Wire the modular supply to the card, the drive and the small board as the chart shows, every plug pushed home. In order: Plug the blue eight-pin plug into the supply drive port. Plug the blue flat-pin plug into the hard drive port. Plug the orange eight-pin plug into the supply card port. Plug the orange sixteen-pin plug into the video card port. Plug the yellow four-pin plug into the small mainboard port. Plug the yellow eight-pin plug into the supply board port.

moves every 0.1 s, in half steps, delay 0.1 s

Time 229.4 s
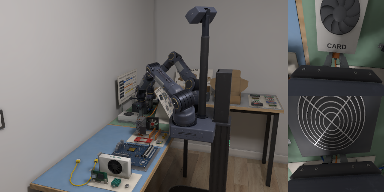C515 R513680797502600499535500594020e562566778 L491680737498600496535504594022e514574682

R491496502502500503500 L491496502502500503500
R505498496502500499500 L503498498502500499500
R506498495 L506498495
hold
R504498495 L504498495500500500500
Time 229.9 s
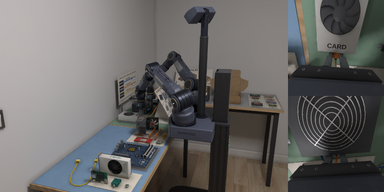C515 R513680797503600499534500594020e562565778 L491680737498600496535504594022e514573682

hold
hold
R504498495499500498512 L505498496500500500512
hold
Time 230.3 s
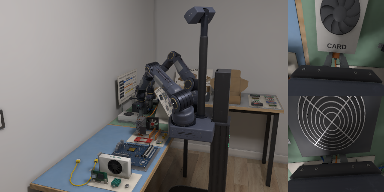C515 R513680797503600500534500594020e563565778 L491680737498600497535504594022e514573681

hold
R506498495 L506498495
hold
hold
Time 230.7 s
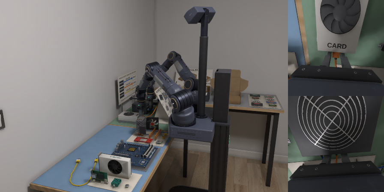C515 R514680797503600499535500594032e563565778 L491680737498600497535504594034e515572681

R505490496499500496500 L503488498498500494500
R511474492494500485500 L506466495495498486500
R513450490491502474500 L507436492493498480500
R510428490489500468500e483500490 L502412493491498474500
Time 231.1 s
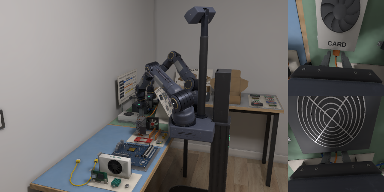C515 R515678796509600497535500594032e562564777 L492677737503600495535504594034e513572680

R500418490489500471500 L494404495492500476500
R483424487492502479500 L478414491495502484500
R467432472496506488500 L465426479497506490500
R453436450499510496500 L446434458498510494500
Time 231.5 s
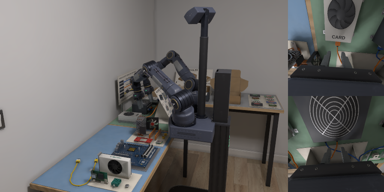C515 R514662794528596489535500593032e559563774 L490658736519598490535503594034e509570676

R447438432502514503500 L440438442499512498500
R447442422504516509500 L440442432500514500500
R452446421507516512500 L443448430501516502500
R452448418508516514500 L443450430502516503500
